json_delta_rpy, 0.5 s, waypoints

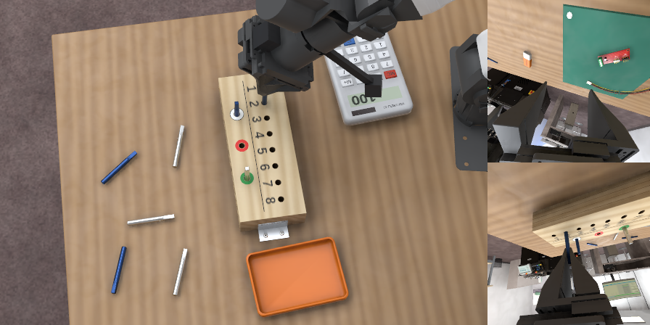R 364 -272 82, 63 5 -78, -7 100 0, 5. L 349 325 116, 41 -19 -89, -6 97 -24, 75. Camera 367 244 1045, 2 -39 -92, -100 -5 0

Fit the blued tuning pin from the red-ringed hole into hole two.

{"right": {"position": {"x": 0.0, "y": 0.0, "z": -16.0}, "grip": 0.00}}
